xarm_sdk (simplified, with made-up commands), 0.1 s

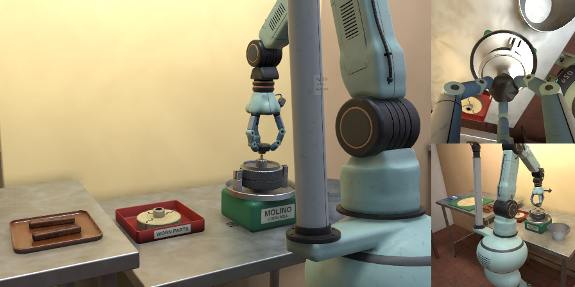R 360 12 1017, 0 -1 -100, -99 16 0, 41, tips 0 -27 145, 25 14 146, -25 15 146. Base. Camera -623 664 1232, 87 -45 -18, -46 -89 1
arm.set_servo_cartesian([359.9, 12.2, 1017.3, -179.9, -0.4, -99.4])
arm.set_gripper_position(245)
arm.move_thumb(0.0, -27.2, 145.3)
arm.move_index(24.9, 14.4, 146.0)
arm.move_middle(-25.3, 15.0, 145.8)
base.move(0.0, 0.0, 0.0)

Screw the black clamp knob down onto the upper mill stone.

arm.set_servo_cartesian([359.1, 13.3, 1015.3, -179.9, -0.4, -99.4])
arm.set_gripper_position(155)
arm.move_thumb(0.0, -2.2, 133.3)
arm.move_index(-8.3, -4.5, 124.7)
arm.move_middle(7.7, -4.1, 124.6)
base.move(-0.1, -0.1, 0.0)
